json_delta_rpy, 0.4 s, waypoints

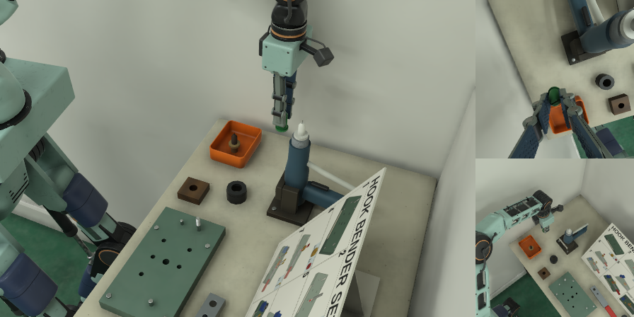R 546 211 139, 0 0 -100, -21 -98 0, 19. Base. Camera 682 -602 791, -20 70 -69, 96 27 0

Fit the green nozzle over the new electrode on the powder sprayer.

{"arm": {"position": {"x": 16.4, "y": -34.0, "z": 85.2}, "rotation": {"roll": -0.1, "pitch": 0.3, "yaw": 0.0}, "grip": 0.08}}
